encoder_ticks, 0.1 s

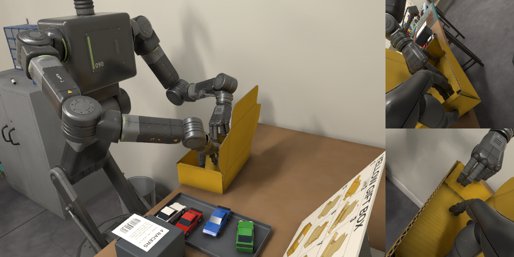R joints 63 17 -87 66 100 -48 -63, 473 29 815, 7 4 -100, -13 99 3, 96, tips 16 -11 122, 24 105 125, 6 104 126, -10 41 66, -22 40 59. L joints 15 22 -10 101 57 -87 -67, 425 180 849, 19 1 -98, -12 99 -1, 22, tips 15 -29 123, 23 -67 124, 6 -65 123, -10 -42 59, -22 -41 53. Torso joints 357. Base. Camera 970 -731 1390, -54 73 -41, 82 57 -5
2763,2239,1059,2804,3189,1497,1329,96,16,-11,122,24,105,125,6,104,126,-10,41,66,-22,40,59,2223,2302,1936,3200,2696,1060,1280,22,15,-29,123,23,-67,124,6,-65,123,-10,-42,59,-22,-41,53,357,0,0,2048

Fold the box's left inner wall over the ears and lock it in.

2754,2234,1055,2792,3189,1499,1322,96,18,-8,123,24,107,125,5,111,125,-10,41,66,-22,40,59,2224,2303,1928,3201,2683,1061,1285,0,17,-54,115,23,-59,122,5,-56,120,-10,-42,58,-21,-41,53,356,0,0,2048
